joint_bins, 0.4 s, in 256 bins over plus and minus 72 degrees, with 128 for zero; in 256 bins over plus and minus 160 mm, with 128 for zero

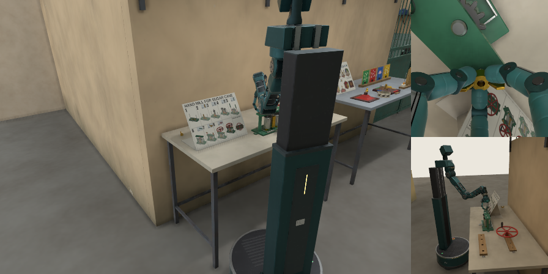R joints 14 34 87 -21 -88 -151, 572 -165 167, -1 2 -100, -65 76 2, 13, tips 0 -13 151, 13 8 151, -14 8 151. Torso joints 718. Base. Camera -1045 712 797, 87 -26 -41, -30 -95 -3

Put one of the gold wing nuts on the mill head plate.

128 127 126 128 130 129 0 128 118 134 141 134 137 115 134 137 128 128 128 128
